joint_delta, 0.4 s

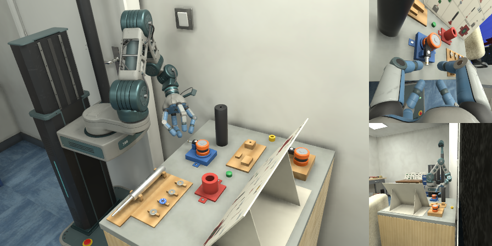R joints -3 -102 30 134 42 56 -157, 342 138 77, 53 -56 -64, -63 -76 15, 50, tips 0 -37 157, 35 0 157, 0 33 157, -32 0 156. Torso joints 508. Base. Camera 916 -740 744, -46 72 -52, 87 49 -9

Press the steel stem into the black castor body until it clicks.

R461485397525553594462505t500499500i502500501m500504500r495500501 B500500500
